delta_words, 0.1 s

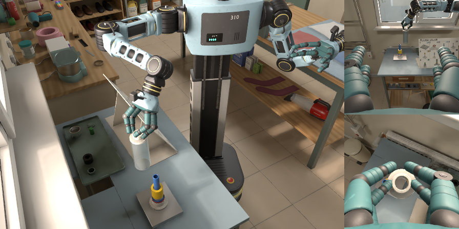R -138 654 686, -38 76 -53, -82 -1 57, 11, tips 19 -15 128, 19 12 128, -19 23 131, -19 -23 131. L 490 566 976, -88 7 -47, -47 2 88, 112, tips 19 66 131, 19 -66 131, -19 -66 131, -19 66 131. Base. Camera 1015, -2 65 76, 100 3 0

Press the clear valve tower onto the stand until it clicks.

R right 42 up 8 near 37 ccw 2t500501500i500499499m500488496r500512496 L right 0 tipaway 0 B500500500
